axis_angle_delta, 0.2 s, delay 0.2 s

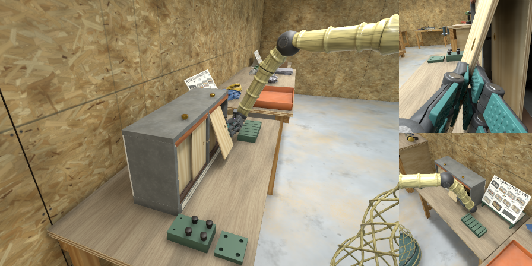R 727 -451 134, 24 97 -5, 90 -25 -35, 6. Base. Camera 703 652 632, 15 -90 -42, -99 -16 -1

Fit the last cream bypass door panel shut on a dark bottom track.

position: 1.5 -0.3 -0.2; rotation: -0.28 -0.60 -0.75 9.3; gripper: 0.0
base: 0.0 0.0 0.0
